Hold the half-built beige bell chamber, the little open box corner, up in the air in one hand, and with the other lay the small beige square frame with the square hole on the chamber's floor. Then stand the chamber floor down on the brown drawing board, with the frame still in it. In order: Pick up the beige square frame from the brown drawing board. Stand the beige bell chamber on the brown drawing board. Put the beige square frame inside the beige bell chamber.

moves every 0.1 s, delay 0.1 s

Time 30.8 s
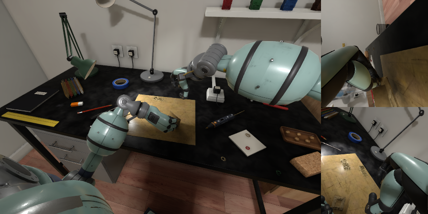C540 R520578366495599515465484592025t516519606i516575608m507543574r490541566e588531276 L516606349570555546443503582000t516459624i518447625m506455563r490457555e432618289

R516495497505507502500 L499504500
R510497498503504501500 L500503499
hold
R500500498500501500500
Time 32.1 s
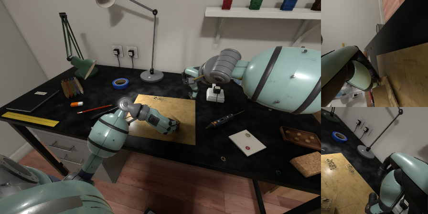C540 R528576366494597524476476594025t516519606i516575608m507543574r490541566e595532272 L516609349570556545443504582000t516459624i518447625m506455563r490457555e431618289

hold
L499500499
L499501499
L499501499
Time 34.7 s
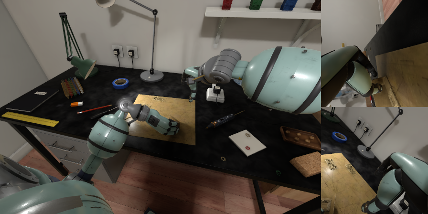C540 R528576366494597524476476594049t516503625i515591626m507543574r490541566e595532272 L516610349570556545443504582013t515473624i516434626m506456568r490460561e431619288

Lt500511500i500488500m500501504
Lt500511500i500489500m500500505
Lt500511500i500489500
Lt500512500i500489500
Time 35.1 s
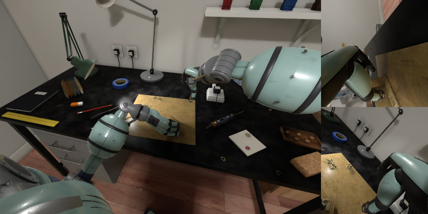C540 R528576366494597524476476594049t515503624i515591626m507543574r490541566e595532272 L516610349570556545443504582034t515487624i515419626m506457573r490460566e431619288

hold
hold
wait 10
L499499499
L497498498
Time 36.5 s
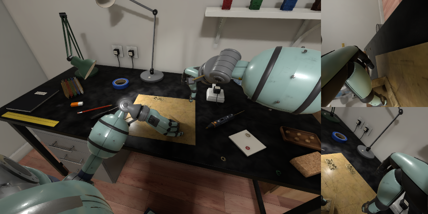C540 R528576366494597524476476594049t515503624i515591626m507543574r490541566e595532272 L516610349570556545443504582049t515497624i515410626m506456574r490460566e431619288

L494495496
L490491493
L486488490
L481484488
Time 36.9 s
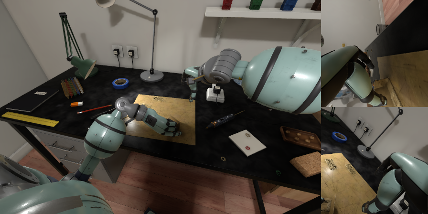C540 R528576365494597524476476594049t515503624i515591626m507543574r490541566e595532272 L513607347570556545443504582049t515497624i515410626m506456574r490460566e429618288

L478480487
L476476489
L476475492
L476474494
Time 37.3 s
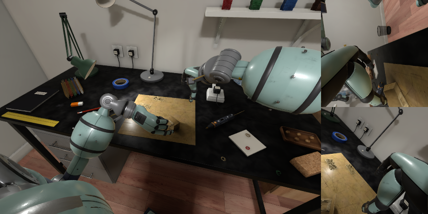C540 R528576366494597524476476594049t515503624i515591626m507543574r490541566e595532272 L504599343569556545443504582049t515497624i515410626m506456574r490460566e423617286

L477475494e494493511
L480478494
L484482496
L489487497
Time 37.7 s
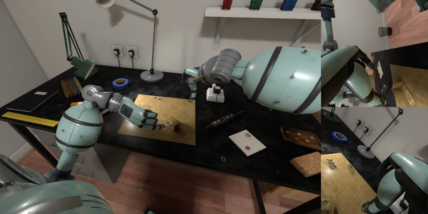C540 R528576366494597524476476594049t515503624i515591626m507543574r490541566e595532272 L495589341569556545443504582049t515497624i515410626m506456574r490460566e418614288

L493492498
hold
L499498499
hold
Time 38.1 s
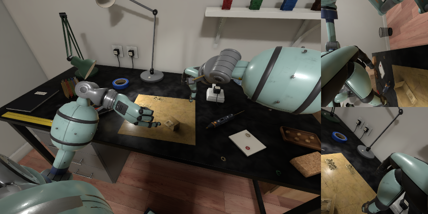C540 R528576366494597524476476594049t515503624i515591626m507543574r490541566e595532272 L492587340569556545443504582049t515497624i515410626m506456574r490460566e416613290

hold
hold
hold
hold
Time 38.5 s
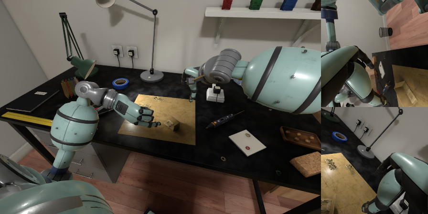C540 R528576366494597524476476594049t515503624i515591626m507543574r490541566e595532272 L492587340569556545443504582049t515497624i515410626m506456574r490460566e416613290

hold
hold
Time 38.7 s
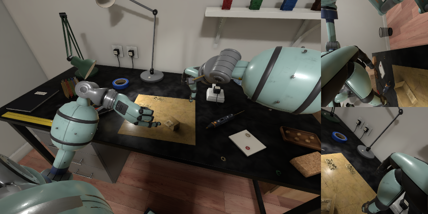C540 R528576366494597524476476594049t515503624i515591626m507543574r490541566e595532272 L492587340569556545443504582049t515497624i515410626m506456574r490460566e416613290

hold
hold
hold
hold
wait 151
done
